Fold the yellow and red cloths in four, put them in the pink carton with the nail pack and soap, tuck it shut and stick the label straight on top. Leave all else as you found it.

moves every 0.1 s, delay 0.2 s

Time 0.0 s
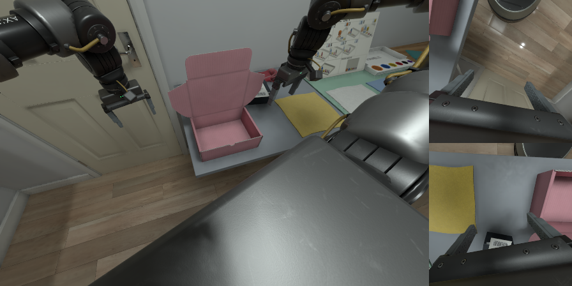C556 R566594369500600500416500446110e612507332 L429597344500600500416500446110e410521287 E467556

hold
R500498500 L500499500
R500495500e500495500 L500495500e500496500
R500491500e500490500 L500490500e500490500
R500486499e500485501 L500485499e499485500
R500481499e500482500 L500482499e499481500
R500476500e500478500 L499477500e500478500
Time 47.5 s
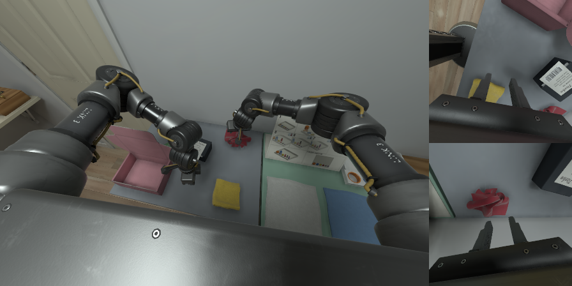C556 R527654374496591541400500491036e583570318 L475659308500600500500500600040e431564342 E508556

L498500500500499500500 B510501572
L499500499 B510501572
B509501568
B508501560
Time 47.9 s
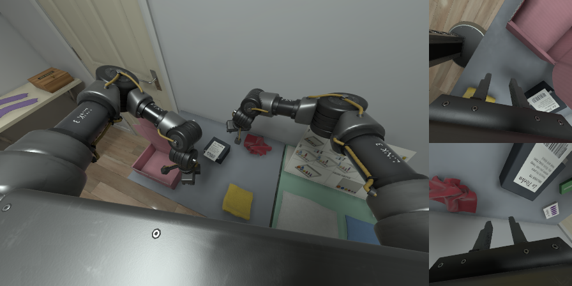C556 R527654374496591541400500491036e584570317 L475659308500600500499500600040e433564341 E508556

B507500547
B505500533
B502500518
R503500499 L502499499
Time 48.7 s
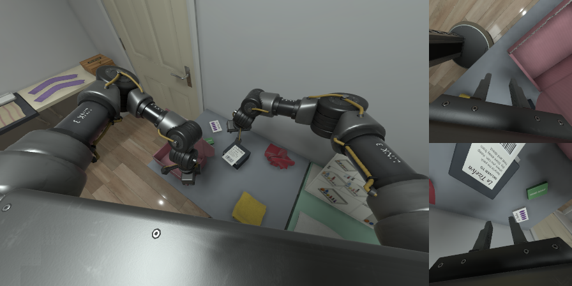C556 R528654374496591541400500491036e582570320 L475659308501600500500500600040e430564341 E508556

hold
hold
R501499499
hold
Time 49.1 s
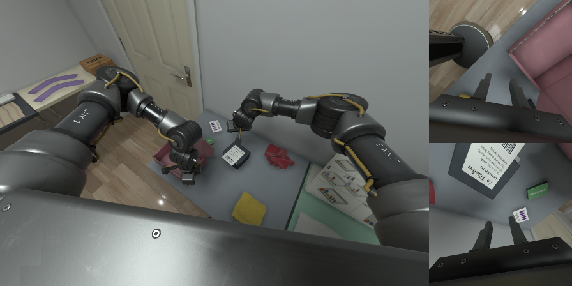C556 R528655374496591541400500491036e582570320 L475659308501600500500500600040e430564340 E508556

hold
R520508499500504500500
R541515499500508500500
R555520498500511500500
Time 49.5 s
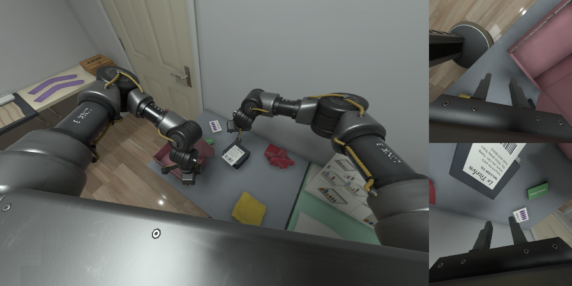C556 R528654374496591541400500491036e582570320 L475659308501600500500500600040e430564341 E508556

R554519498500511500500e532508488
R553519497500511500500e530507488
R552519498500511500500e529507487
R551519498500511500500
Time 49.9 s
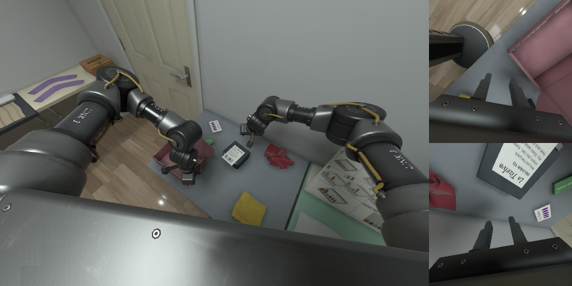C556 R548662373502591541400500506036e593574316 L475659308500600500500500600040e430564341 E508556

R551518498500511500500
R553520497500511500500
R553519498500511500500e521507486
R552519498500511500500e519507486
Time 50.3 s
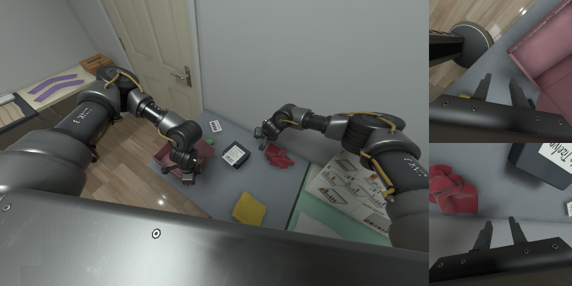C556 R570670372509591540402500521036e606577310 L475659308501600500500500600040e430564341 E508556

R549517498500510500500e516506488
R532511498500506500500
R513504499
hold
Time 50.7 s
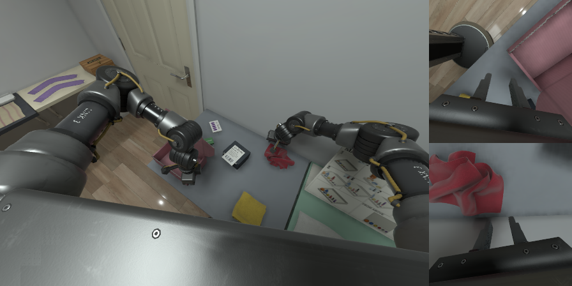C556 R590677372514592538406500535036e613580304 L475659308501600500500500600040e430564341 E508556

hold
hold
hold
R500514504
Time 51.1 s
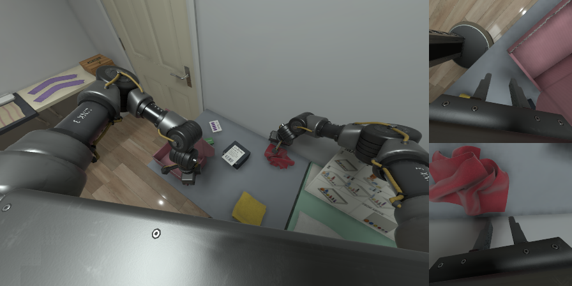C556 R591678372514591538407500536036e614581303 L475659308501600500500500600040e430564341 E508556

R501528507
R502537508
R502534508501500499500
R501522505
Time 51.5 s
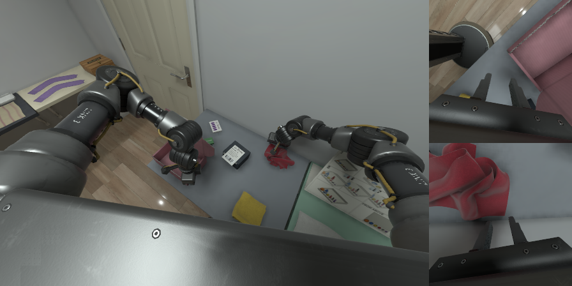C556 R591683373514592538407500536036e611584304 L475659308501600500500500600040e430564341 E508556

hold
hold
hold
hold
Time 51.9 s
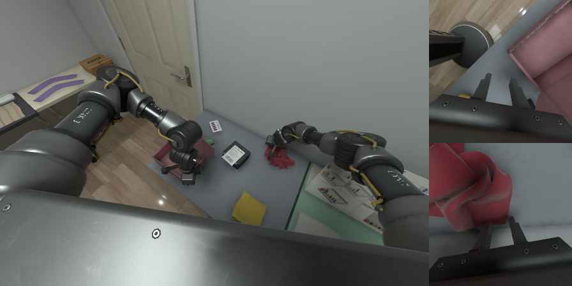C556 R592692375515591538407500536036e605591304 L475659308501600500500500600040e430564340 E508556

hold
R500500500
hold
R501500500
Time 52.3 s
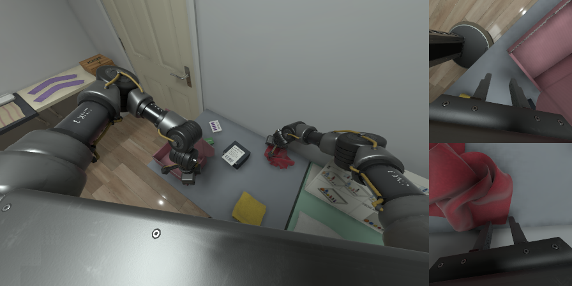C556 R592692375515591538407500536036e605591304 L475659308501600500500500600040e430564340 E508556

hold
R500500500
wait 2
R500501500
R500503500
R500505500
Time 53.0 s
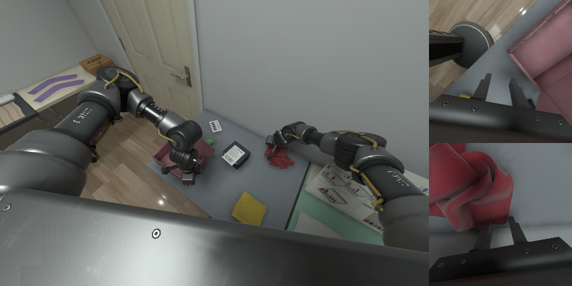C556 R592692375515591538407500536036e605591304 L475659308501600500500500600040e430564340 E508556

R500506499
R500507499
R499507499
R500500500
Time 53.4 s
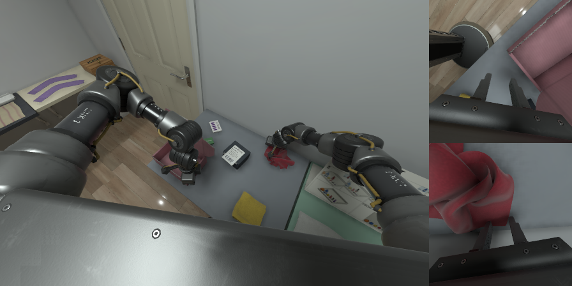C556 R592694375515591538407500536036e604592304 L475659308501600500500500600040e430564341 E508556

hold
hold
hold
hold
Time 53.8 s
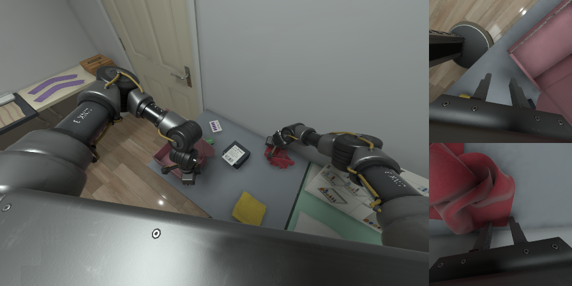C556 R592694376515591539407500536036e604592304 L475659308501600500500500600040e430564341 E508556

hold
R499501499
R499502499500501500493
hold
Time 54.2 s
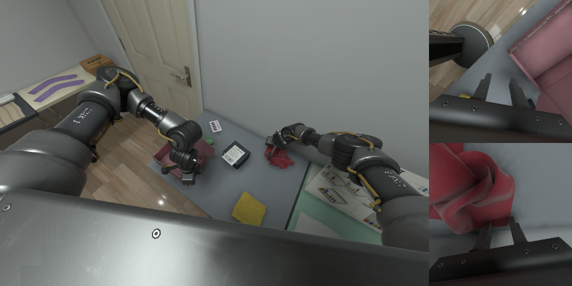C556 R592694375515591539407500536036e604592304 L475659308501600500500500600040e430564341 E508556

R500502499
hold
R500502500499499500494
hold
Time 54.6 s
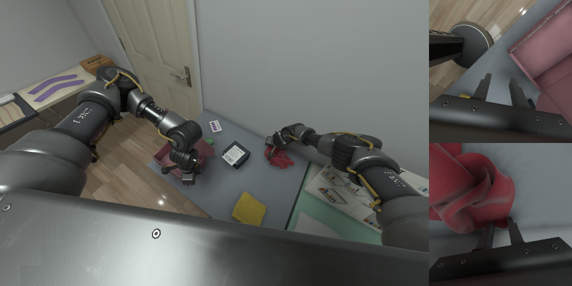C556 R592694375515591539407500536029e604592304 L475659308501600500500500600040e430564341 E508556

hold
hold
R501502500500500500493
hold
hold
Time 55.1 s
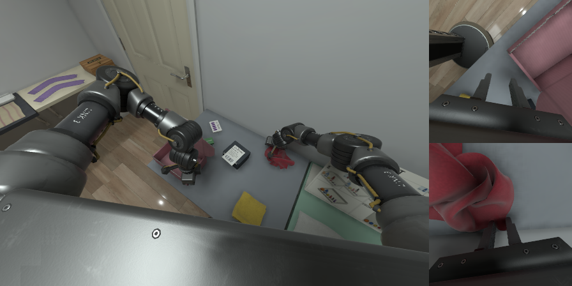C556 R592694375515591538407500536023e604592304 L475659308501600500500500600040e430564341 E508556

hold
R500503499500500500494
hold
R500503499500500500496
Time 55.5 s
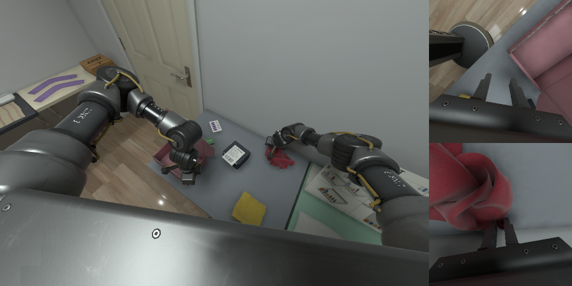C556 R592694376515591538407500536010e604592304 L475659308501600500500500600040e430564341 E508556

hold
R500503500499500500495
hold
hold
